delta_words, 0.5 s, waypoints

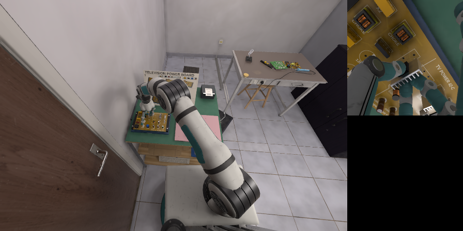R -188 822 599, -1 100 -1, 100 1 -8, 9, tips 0 -12 146, 89 -29 145, 7 11 145, -6 11 145, -100 -33 140. Base. Camera 896, 0 82 58, 100 0 0

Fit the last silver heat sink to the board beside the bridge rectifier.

R down 10 tipright 1 open 2t500529478i500500500m489477483r510477483l499500500 B500500500
